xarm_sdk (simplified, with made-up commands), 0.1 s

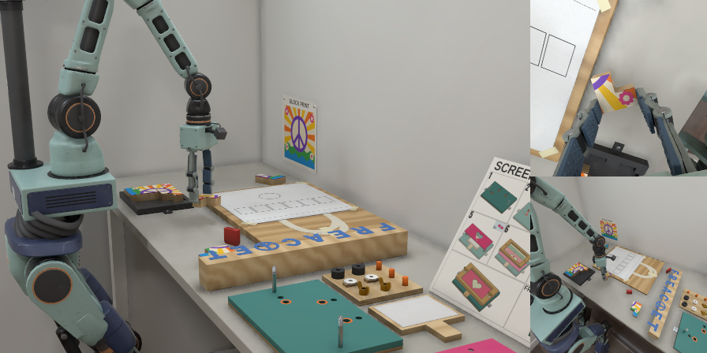R 334 -48 86, -1 -1 -100, -79 -61 1, 54. Base. Camera -283 -1800 586, 40 88 -24, 91 -42 -1
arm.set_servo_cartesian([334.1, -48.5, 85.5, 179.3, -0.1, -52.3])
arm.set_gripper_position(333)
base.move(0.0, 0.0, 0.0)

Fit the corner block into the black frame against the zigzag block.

arm.set_servo_cartesian([337.7, -19.3, 85.5, 179.7, 0.0, -29.8])
arm.set_gripper_position(274)
